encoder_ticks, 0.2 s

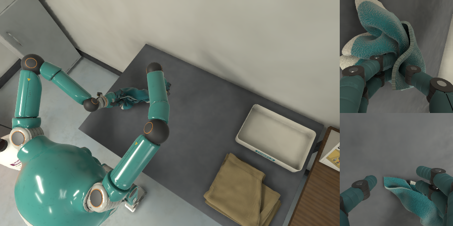R joints 136 46 -110 68 123 -79 -122, 612 -121 146, 0 0 -100, -96 28 0, 55, tips 0 -37 146, 12 35 146, -12 35 147. L joints 137 57 -117 132 -136 65 117, 518 97 81, 68 -6 -73, 73 -7 68, 0, tips 0 10 146, 12 -8 148, -12 -6 147. Torso joints 392. Base. Camera 236 -533 1170, 28 29 -92, 53 -84 -10
3597,2574,796,2823,3442,1154,656,55,0,-37,146,12,35,146,-12,35,147,3601,2691,714,3551,502,2785,3377,0,0,10,146,12,-8,148,-12,-6,147,392,0,0,2048

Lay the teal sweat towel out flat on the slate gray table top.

3586,2553,796,2795,3442,1155,663,55,0,-37,146,12,36,146,-12,35,147,3623,2700,722,3541,554,2772,3345,0,0,-23,125,12,19,132,-12,19,133,392,0,0,2048
